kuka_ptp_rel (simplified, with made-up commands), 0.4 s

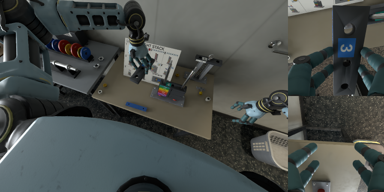R joints 38 72 -52 91 -104 78 11, 444 -439 162, 0 0 -100, -100 -7 0, 64, tips 19 -40 131, 19 40 131, -19 40 131, -19 -41 131. L joints 106 49 -105 109 -79 81 -43, 453 168 326, -1 -6 -100, -18 -98 6, 43, tips 19 49 131, 19 -10 131, -19 -10 131, -19 49 132. Torso joints 776. Base. Camera 114 21 715, 42 15 -90, 34 -94 0

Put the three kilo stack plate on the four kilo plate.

R: PTP_REL {A1 -0.04, A2 -0.01, A3 -0.02, A4 -0.01, A5 -0.02, A6 -0.06, A7 0.01}
L: PTP_REL {A1 3.34, A2 -9.31, A3 2.01, A4 -5.57, A5 3.80, A6 1.68, A7 20.13}
L: GRIP(27.9)
